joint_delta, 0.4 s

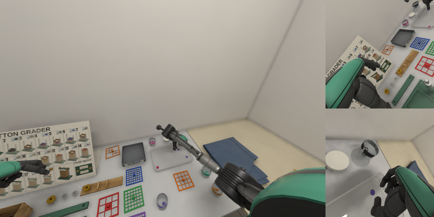R joints 34 25 -30 73 -2 -96 81, 534 -345 32, -13 -5 -99, 38 -93 0, 14, tips 17 25 106, 17 66 108, 6 43 74, -10 41 65, -21 39 59. L joints 114 92 -113 131 81 -53 12, 403 269 251, 1 0 -100, -87 49 -1, 96, tips 15 12 123, 24 -105 124, 6 -106 125, -10 -40 66, -22 -39 60. Torso joints 333. Base. Camera 105 -35 617, 80 -35 -48, -39 -92 2

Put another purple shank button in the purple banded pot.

R497499499490498512503497t500503500i500500501r500500501l500500501 Lt500500500i499500500r500500500l501500500 B500500500
